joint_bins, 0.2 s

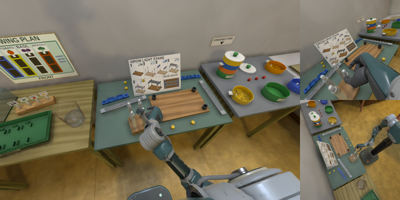R joints -8 13 -28 125 -36 -71 113, 481 -94 235, 68 35 -64, 46 -89 0, 14, tips 15 26 125, 15 67 126, 6 44 75, -10 40 66, -21 39 59. Torso joints 843. Base. Head -15 52. Camera 124 -22 797, 59 -16 -79, -26 -97 0

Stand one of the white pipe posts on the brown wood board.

130 126 128 120 126 133 131 31 128 128 128 128 128 128 128 128 128 128 128 128 128 128 128 128 128 128 128 128 128
